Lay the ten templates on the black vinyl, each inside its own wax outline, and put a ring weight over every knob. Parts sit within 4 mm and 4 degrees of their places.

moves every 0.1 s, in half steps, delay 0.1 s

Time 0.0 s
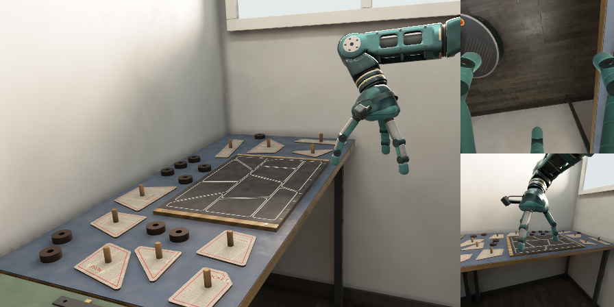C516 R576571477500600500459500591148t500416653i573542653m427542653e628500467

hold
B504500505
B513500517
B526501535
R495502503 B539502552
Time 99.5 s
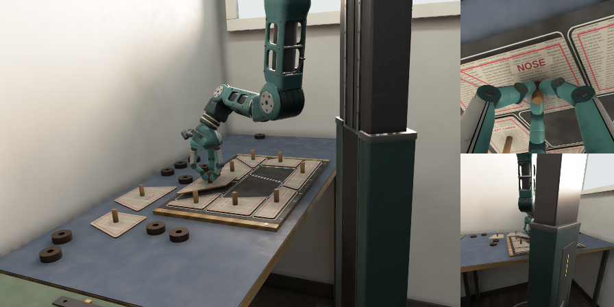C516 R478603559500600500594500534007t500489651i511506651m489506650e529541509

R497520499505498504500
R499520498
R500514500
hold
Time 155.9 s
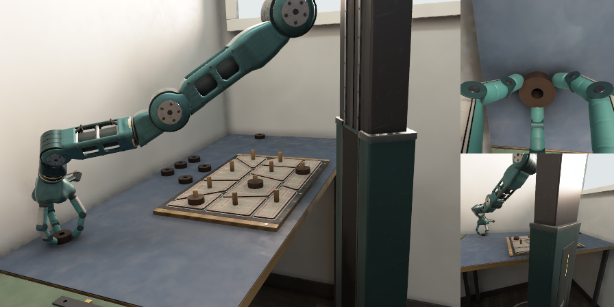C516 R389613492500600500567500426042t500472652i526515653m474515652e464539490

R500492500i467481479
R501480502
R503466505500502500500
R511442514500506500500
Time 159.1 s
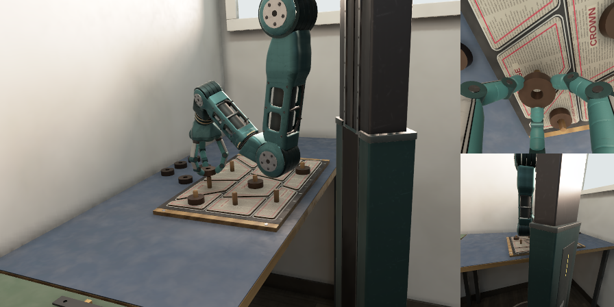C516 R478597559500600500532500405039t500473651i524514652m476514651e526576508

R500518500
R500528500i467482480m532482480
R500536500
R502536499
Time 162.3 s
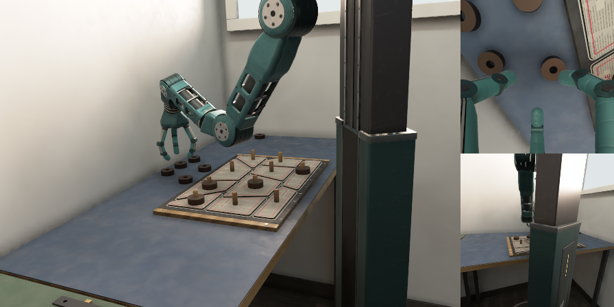C516 R450593594500600500522500403062t500461652i534520652m466520652e499562535

R447542571501506502500
R458554557
R473552536501502502500
R484540520503502501500
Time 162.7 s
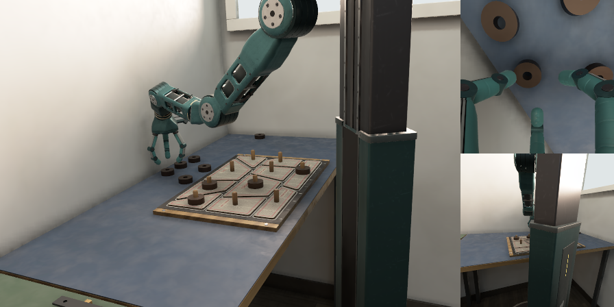C516 R439602610500600500518500402062t500461652i534520652m466520652e489550545

R493522507
R497508502
hold
hold
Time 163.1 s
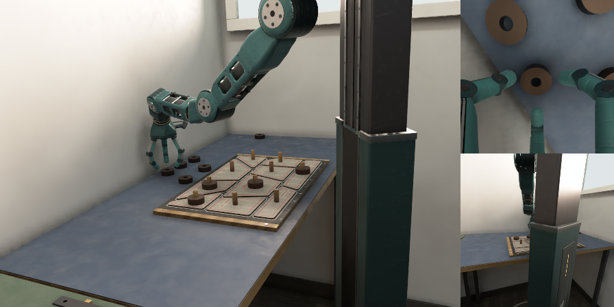C516 R437606611500600501517501402062t500461652i534520652m466520652e487547547

R501514502t500502500i498499500m502499500
R501526502498500501500t500504500i496498500m504498500
R501532502
R499530503t500504500i496498500m504498500
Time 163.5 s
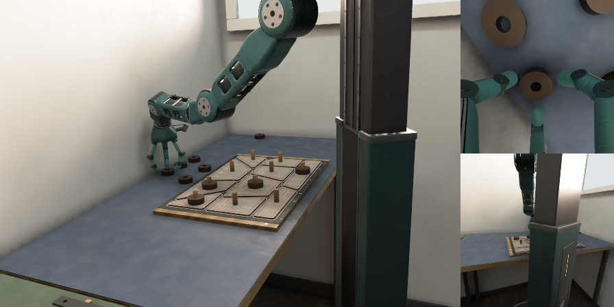C516 R438610611500600500518500402057t500463652i532519652m468518652e487547547

R499520503t500504500i496498500m503498500
R500506500500500500500i496498500m503498500
Rt500504500i496498500m503498500
Ri496498500m503498500
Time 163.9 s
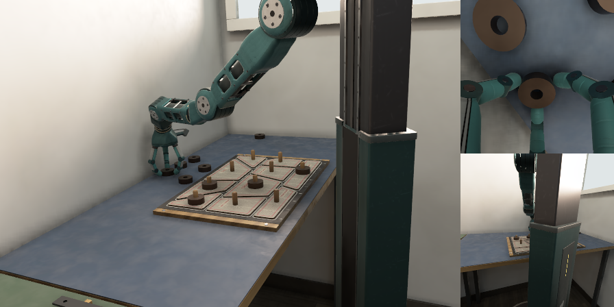C516 R438613612500600500517500402048t500468652i528516652m472516652e487546548

Rt500499500i496498500m503498500
Ri496498500m503498500
Rt500504499i495497498m505497498
Rt500516495i482490491m518490492
R500498500t500525490i471483483m529483484
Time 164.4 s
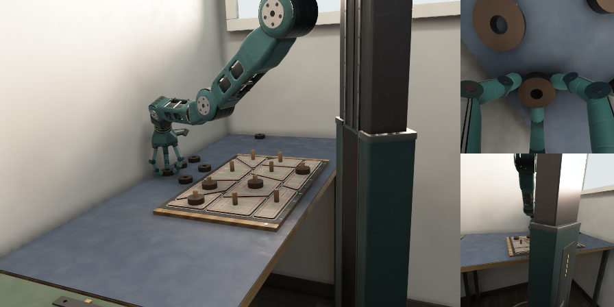C516 R438613612500600500517500402044t500468652i525514652m474515652e487546548

R500492500t500527488i468481479m533481480
R501482502
R507468503500502500500t500525488i469482480
R518448506500508500500
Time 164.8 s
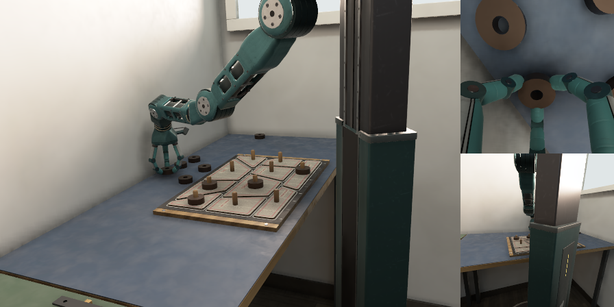C516 R438611612500600500517500402039t500472651i523513651m475514651e487546548

R532428506499512498500
R550422504499514498500
R566428499499516498500
R586446491500520500500
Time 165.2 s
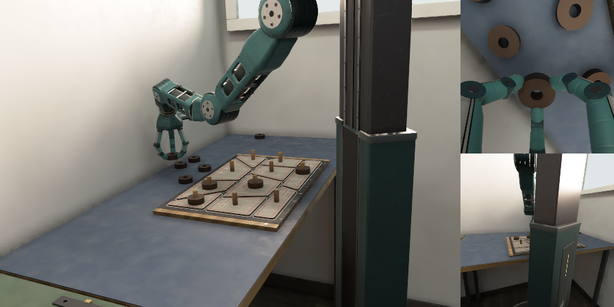C516 R445597613500600500509500400039t500472651i523513651m475514651e490549548

R603466483500524500500
R613484477499524498500
R613494474499524498500i469483481m533482480
R614500471499522498500i469483481m533482480
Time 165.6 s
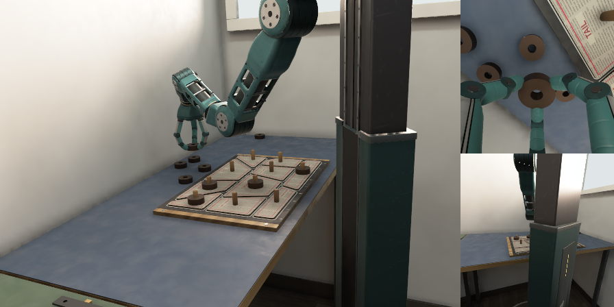C516 R466591609500600500493500400039t500472651i523513651m475514651e500558544

R611502470499522498500i468484481m533482480
R613502469499522498500i468484481m533482480
R612502468499524498500i468484481m533482480
R611502466500524500500i468484481m533482480
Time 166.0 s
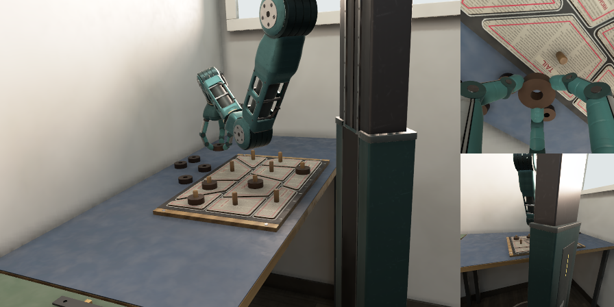C516 R489591603500600500477500403039t500472651i523513651m475514651e512566538

R610502464500522500500i468484481m533482480
R609504463499522498500i468484481m533482480
R606506462499522498500i468484481m533482480
R602514462499522498500i468484481m533483480
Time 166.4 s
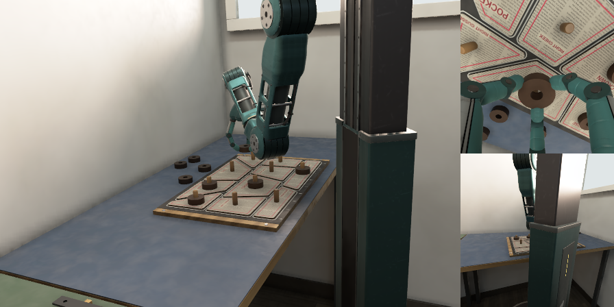C516 R511592596499600500462500408039t500472651i523513651m475514651e522571530

R590522463499520498500i468485481m533483480
R563526472499514498500i468485481m533483480
R537524484499508498500i468485481m533483480
R515514493i468485481m534483480
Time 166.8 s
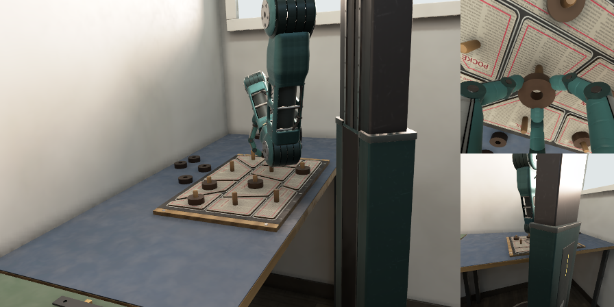C516 R527596589500600500451500413039t500472651i523513651m475514651e530575521

Ri468485481m534483480
Ri468485481m534483480
Ri468485481m534483480
Ri468485481m534483480
R502500499i468486481m534483480
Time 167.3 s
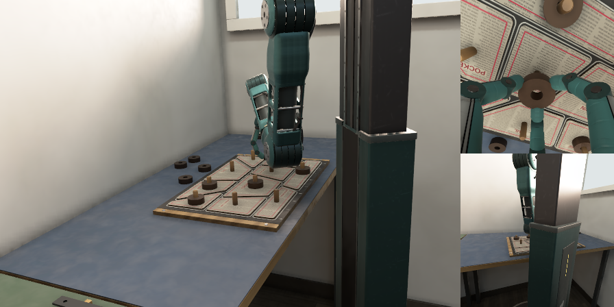C516 R528598589500600499450500413039t500472651i523513651m475514651e530575519

R503504501i468486481m534483480
R503510501i468486481m534483480
R502518499i467486481m534483480
R502528499i467486481m534483480
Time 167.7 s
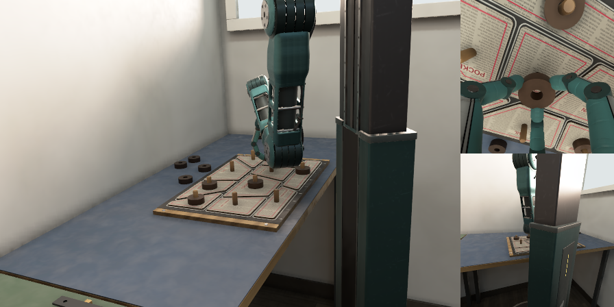C516 R528599589500600499450500413039t500472651i523513651m475514651e530575519

R500536500i467486481m534483480
R500536500i467486481m534484480
R499530498i467486481m534484480
R499520498i467487481m534484480
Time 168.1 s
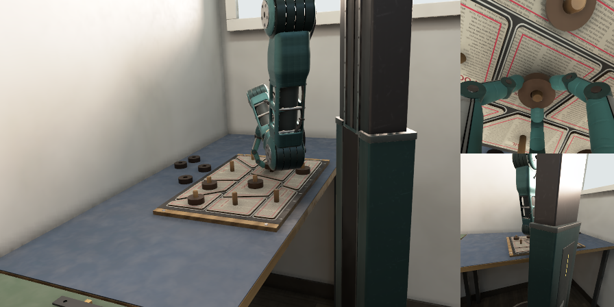C516 R529606589500600499450499413039t500472651i523513651m475514651e531576515

R500510500i467487481m534484479
Ri467487481m534484479
Ri467487481m534484479
Ri467487481m534484479
Ri467487481m534484479
Rt500519492i475489487m527487486
R500500500t500507498i491496497m510495497
R500502500t500499500i501500500m499500500
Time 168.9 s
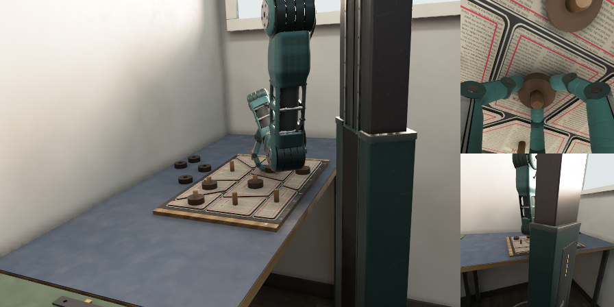C516 R529608589500600499450500413039t500472651i523513651m475514651e531576514

Rt500499500
Rt500498500i501501500m499501500
Rt500498500i501501500m499501500
R500498500t500494500i506503500m496503500
R500486500t500492500i509505500m492505500
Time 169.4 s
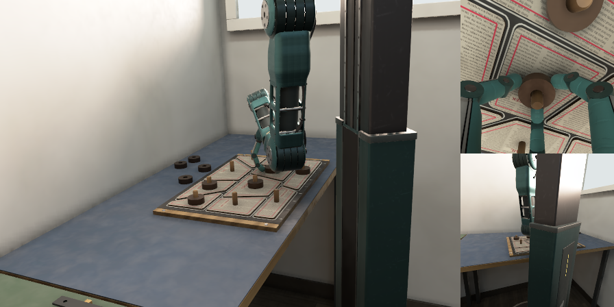C516 R529609589500600499450500413046t500468652i526515652m472516652e531576514

R497470502m494504500
R488448507503502501500
R475432516
R453438527500504500500
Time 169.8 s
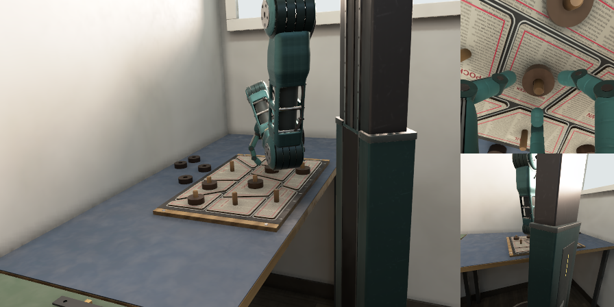C516 R527601590500600501450501414062t500461652i534519652m466520652e531575517

R435456536
R417478545500504500500
R406492549500506500500
R400502548498506501500
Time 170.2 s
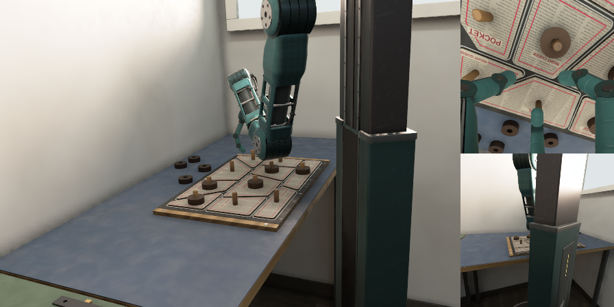C516 R513593598500600501447501415062t500461652i534520652m466520652e524572529

R398506548498506501500
R399508546501506502500
R398510545501506502500
R401514541501506502500
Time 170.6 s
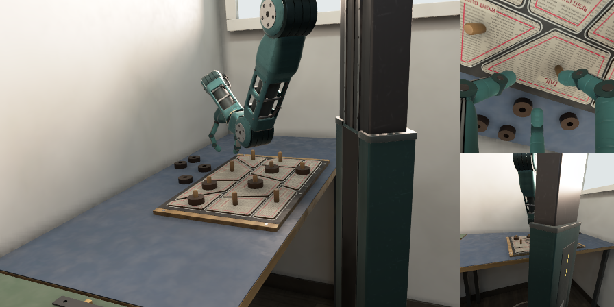C516 R492595607500600500444500417062t500461652i534520652m466520652e513565540

R406520538501506502500
R423536532502506499500
R439550524502506499500
R462548514t500500501
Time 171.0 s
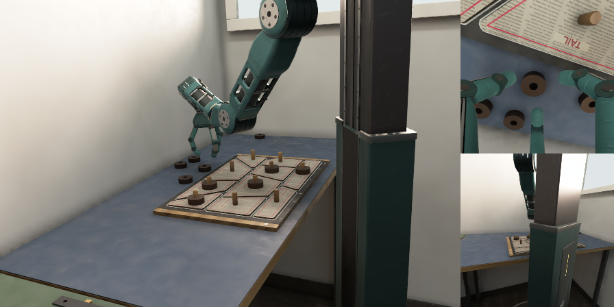C516 R474600615501600500440500420062t500461652i534520652m466520652e502556547

R476534508501502502500
R490518504
hold
hold
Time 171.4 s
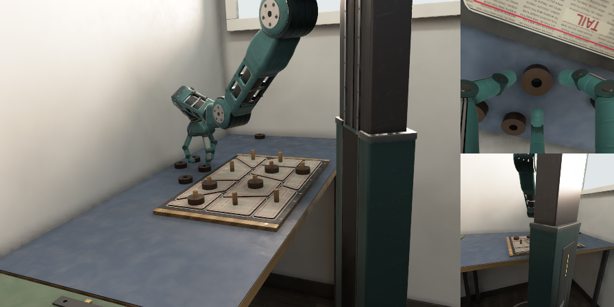C516 R470606616500600500439500421062t500461653i534520652m466520652e498553549

hold
R502512499t500504500i498499501m502499501
R502524499t500506500i496498501m504498501
R502530499i496498500m504498500
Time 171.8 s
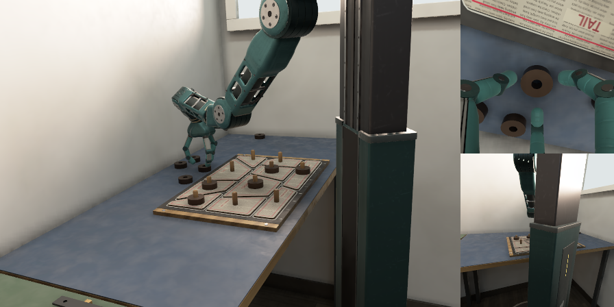C516 R470608616500600500439500421060t500463653i533519652m466519653e498553549

R500528500t500506500i495497500m505497500
R500518500t500506500i495497500m505497500
Rt500506500m505497500
Rt500506500i495497500m505497500
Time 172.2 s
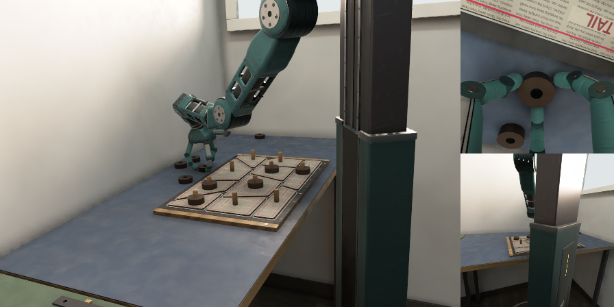C516 R470613616500600500439500421046t500470653i528516653m472516653e498553549

Rt500500499i495497500m501500500
Rt500502499i499499499m502499499
Rt500513495i487492494m515491494
Rt500523491i476486487m526485487
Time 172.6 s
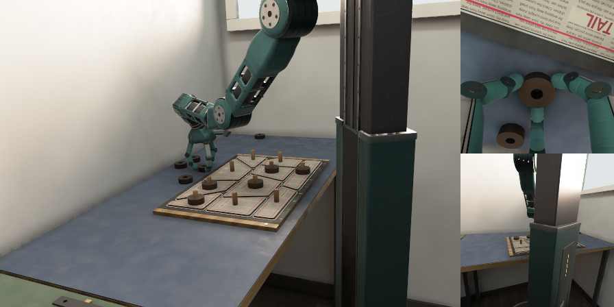C516 R470613616500600500439500421043t500471653i525515653m473516653e499553549

Rt500530485i467481479m535480478
R500496500
R500490500t500524489i474485486m527484485
R501482502500502500500t500521491i477487489m524486488
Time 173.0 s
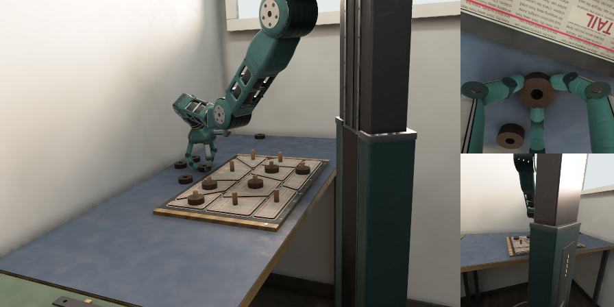C516 R470613616500600500439500421039t500473652i524514652m475514652e499553549

R507470503500504500500t500524489i474485486m527484485
R518448506500508500500t500527487i471483483m530482482
R529430508500510500500t500529485i468481480m533480479
R544426510500514500500m533480479
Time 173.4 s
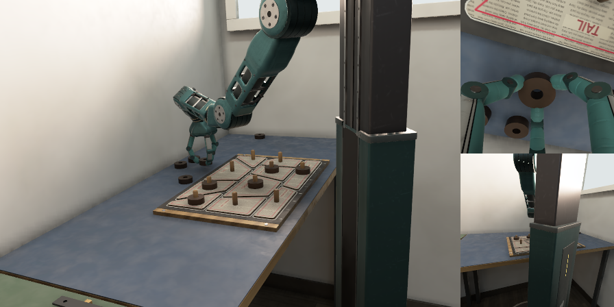C516 R472605617500600500436500423039t500473652i524514652m475514652e499553550

R560434510500516500500m533480479
R581454506497520499500m533480479
R598474502497522499500
R608490499499524498500
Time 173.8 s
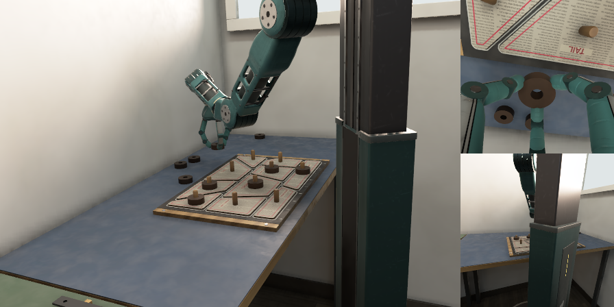C516 R483594619500600500428500430039t500473652i524514652m475514652e504554552

R611498497500524500500
R612502494500524500500i469481480m533480479
R612502491500524500500i469481480m533480479
R610502490499524498500i469481480m533480479
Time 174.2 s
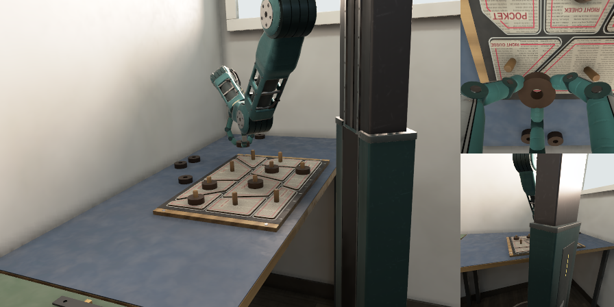C516 R509593618500600500416500445039t500473652i524514652m475514652e514559551

R610504490499524498500i469481480m532479479
R606508488501522497500i469481480m532479479
R596512487502520499500i469481480m532479479
R566516489500516500500i469481480m532479479
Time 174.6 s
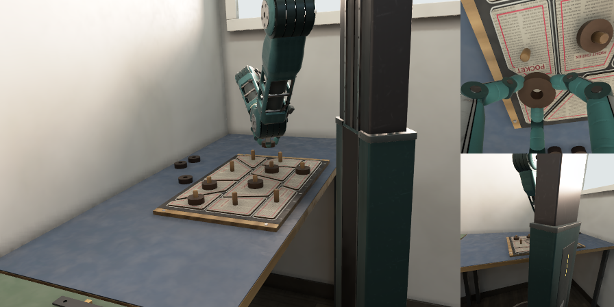C516 R531594616500600500409500459039t500473652i524514652m475514652e524562549

R538516493500510500500i469481480m532479479
R515512498i469481480m532479479
R506504499i469481480m532479479
R500498500500502500500i469481480m532479479
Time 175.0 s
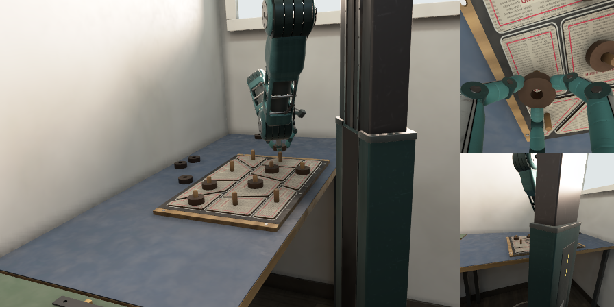C516 R538597615500600500406500465039t500473652i524514652m475514652e529564547

Ri469481480m532479479
Ri469481480m532479479
R499500498i469480480m532479479
R499510498i469480480m532479479
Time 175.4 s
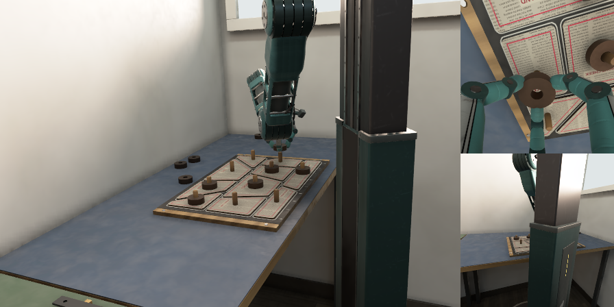C516 R538597615500600500406500466039t500473652i524514652m475514652e529563547

R499524498i469480480m532479479
R502534499i469480480m532479479
R500538500i469480480m532478479
R500536500i469480480m532478479
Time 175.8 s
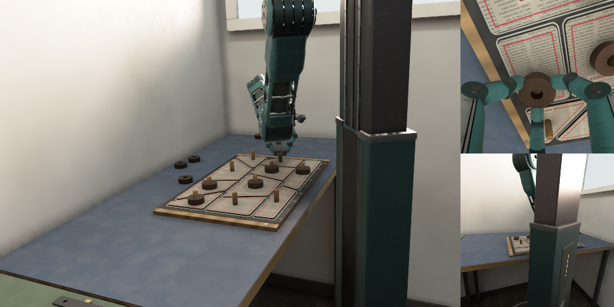C516 R538603614500600500406500466039t500473652i524514652m475514652e529564546

R499530498i469480480m532478479
R500518500i469480480m532478479
R500510500i469480480m532478479
Ri469480480m532478479
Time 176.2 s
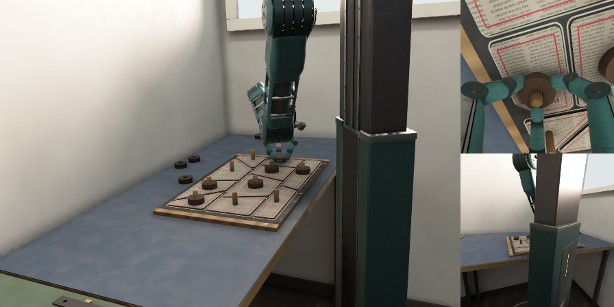C516 R538608614500600500406500466039t500473652i524514652m475514652e529565545

Ri469480480m532478479
Ri469480480m532478479
Ri469480480m531478479
R502500499t500522490i476484487m525482486
Rt500508498i491494497m509494497
R500502500t500499500i501500500m499500500
Rt500499500
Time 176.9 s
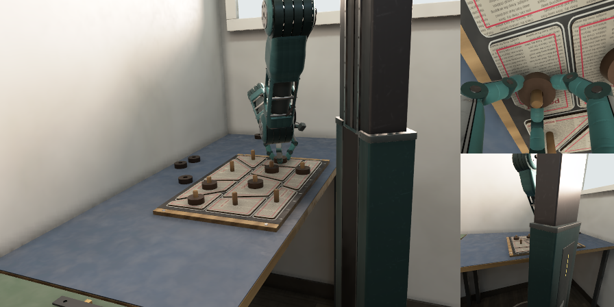C516 R538609614500600500406500466040t500473652i524514652m475515652e529565544

Rt500499500i501501500m499501500
Rt500498500i501501500m499501500
R500500500t500494500i505503500m496503500
R500488500t500489499i510506500m491505500
R499470498t500491500i508504500m493504500
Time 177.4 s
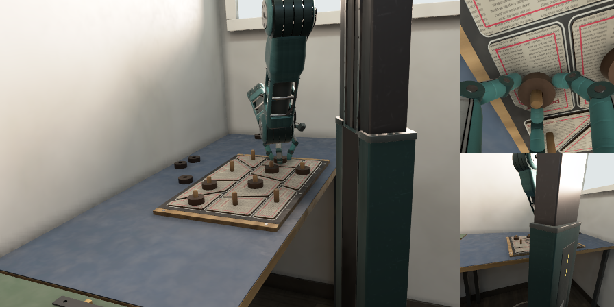C516 R538609614500600500406500466050t500467653i528516652m471517652e529565545

R492450498502496499500t500496500m496502500
R480436494502490499500
R458436486502484499500
R436444476499480498500
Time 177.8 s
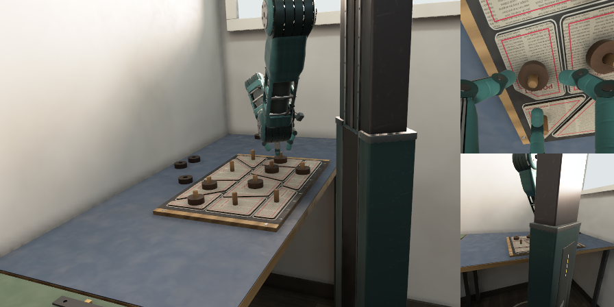C516 R537600614500600501407501463063t500460653i535520652m465520653e528565545

R417464465497474499500
R404478456497470499500
R400492449498468501500
R400496449498468501500
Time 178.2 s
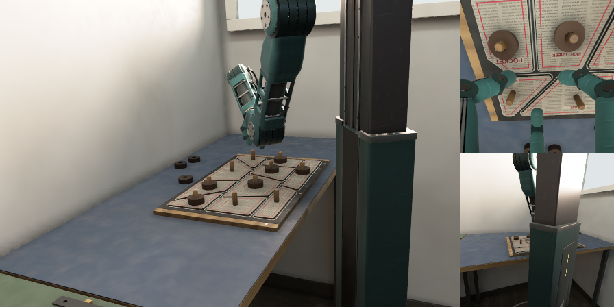C516 R518591606501600500416501445063t500460653i535520652m465520653e522566543

R402502446498468501500
R403502447498468501500
R404504444498468501500
R404502444498468501500
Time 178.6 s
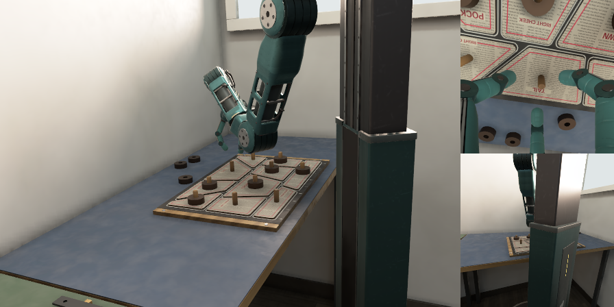C516 R498591595501600500431501427063t500460653i535520652m465520653e515568535

R405504442498468501500
R404502440498468501500
R405502439500468500500
R407500438500468500500
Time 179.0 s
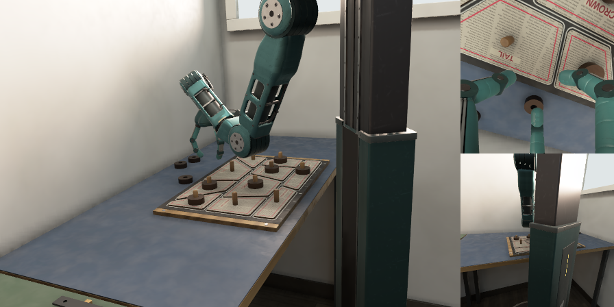C516 R481592585501600500447500415063t500460653i535520652m465520653e509569529

R409500437499468503500
R409500437499468503500
R414500438499470503500
R423500444498472501500
